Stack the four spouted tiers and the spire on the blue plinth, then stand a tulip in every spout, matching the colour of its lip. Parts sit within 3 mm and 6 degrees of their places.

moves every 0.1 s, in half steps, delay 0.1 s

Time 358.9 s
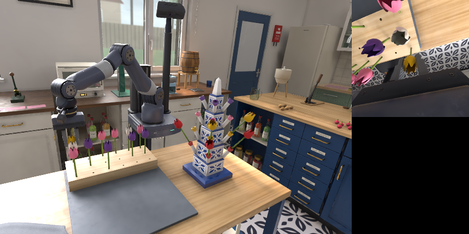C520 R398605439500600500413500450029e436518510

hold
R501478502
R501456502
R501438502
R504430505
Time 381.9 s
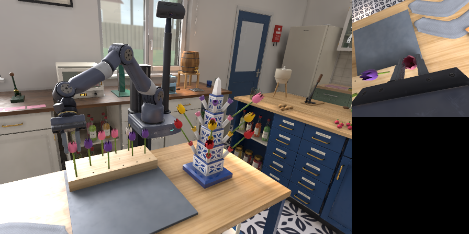C520 R413596412530580448413500450029e435517511

R558438504505498496500
R585442506508498497500
R604444509509498496500
R612444509511498494500
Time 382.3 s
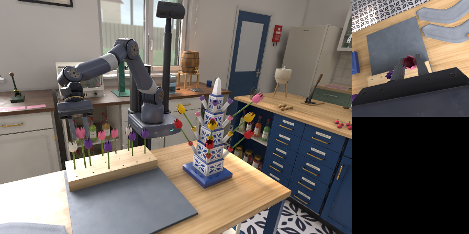C520 R424582413532581451414503450029e442510515

R612444509510500493500
R609446508510500493500
R614446509510498493500
R610448507510498493500
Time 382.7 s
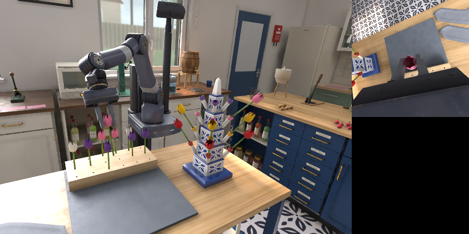C520 R449570415535583457414511450029e453504519

R610448507510498493500
R612448509510498493500
R612450509510498493500
R612450509510498493500
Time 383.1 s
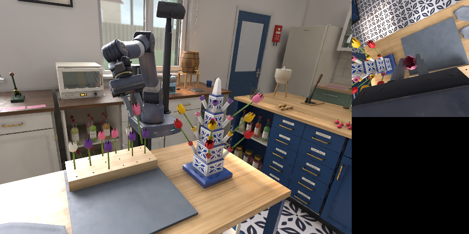C520 R474559416540584464415519450029e461502521

R613450508510498493500
R613450508511500492500
R612450509511500492500
R612450506508498491500
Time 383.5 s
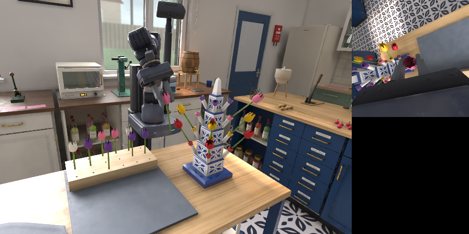C520 R499548418544585470417527452029e469503520

R611450504507498492500
R601456502508498494500
R591462502506498495500
R567482502
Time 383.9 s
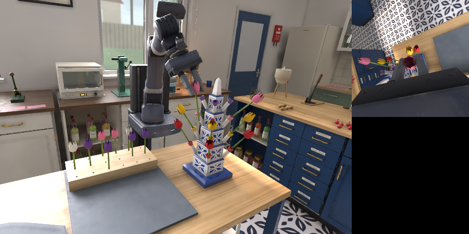C520 R523538418548584476418534453029e478508513

R539498506502500496500
R516500505
hold
hold
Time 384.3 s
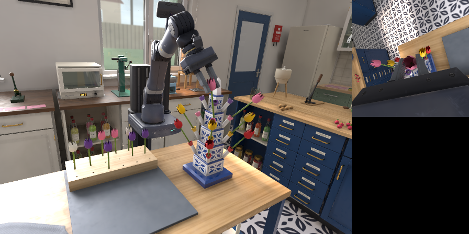C520 R533536419550584478419536454029e483511510

hold
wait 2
R494498502
hold
hold
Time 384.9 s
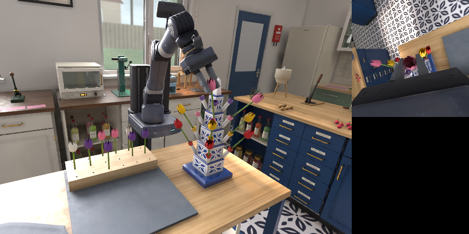C520 R533536419550584478419536454029e483511510

hold
R499506508498498501500
R500516513500498503500
R504520515502498503500
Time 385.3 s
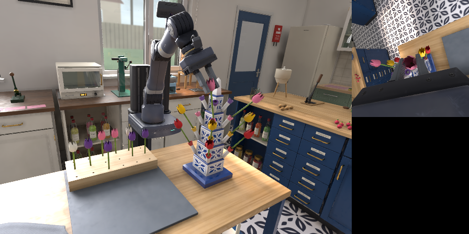C520 R532537419550584478419536453029e482510511

R505524514505498504500
R509532508509496506500
R512536503515494506500
R514536502516494505500
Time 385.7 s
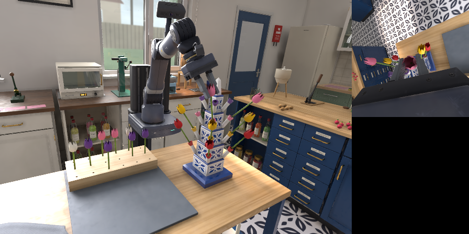C520 R534543421548586483419535453029e484510511

R511532504512496503500
R506522505510496503500
R502514503
R500508503503498500500
